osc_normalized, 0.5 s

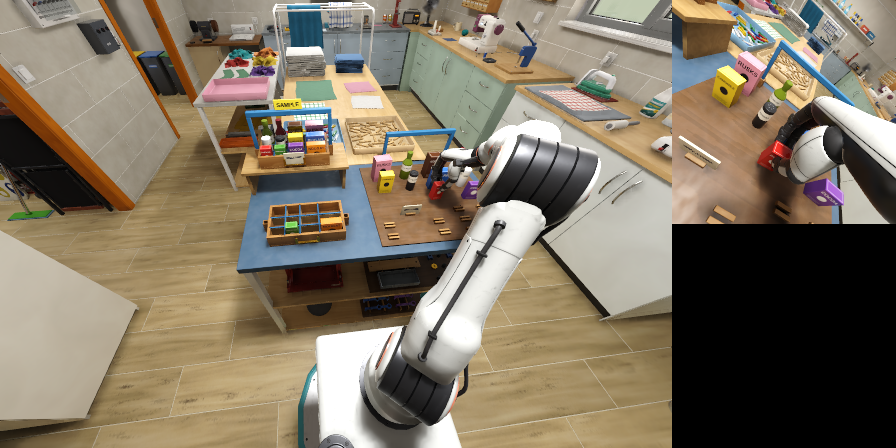R 668 -347 108, 6 1 -100, 100 7 6, 23, tips 21 46 177, 34 89 178, 9 90 178, -14 58 85, -30 58 77. Base. Camera 19 146 687, 64 -7 -76, -11 -99 0

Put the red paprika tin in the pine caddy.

[-0.139, 0.717, 0.157, -0.004, 0.000, -0.023, 0.89, 0.000, 0.000, 0.000, 0.000, 0.000, 0.000, 0.000, 0.000, 0.000, -0.005, 0.005, -0.019, -0.004, 0.008, -0.020, 0.000, 0.000, 0.000]
